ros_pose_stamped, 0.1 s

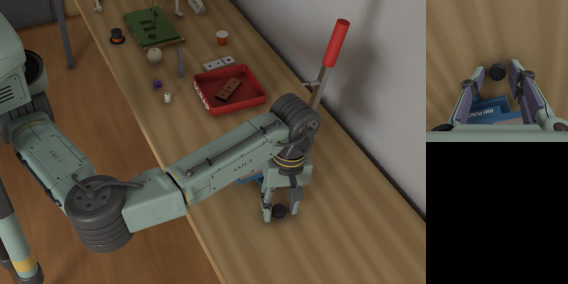R 556 -426 29, 0 0 -100, -85 53 0, 45. Base. Camera -2 -875 927, 45 54 -71, 78 -63 1
pose: {position: {x: 0.5562, y: -0.4256, z: 0.0286}, orientation: {x: 0.484, y: -0.875, z: 0.000, w: 0.002}}
gripper: {position: 0.0446}
base: {forward: 0.0000, left: 0.0000, turn_left: 0.000}

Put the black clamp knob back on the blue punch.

pose: {position: {x: 0.5565, y: -0.4254, z: 0.0215}, orientation: {x: 0.484, y: -0.875, z: 0.000, w: 0.001}}
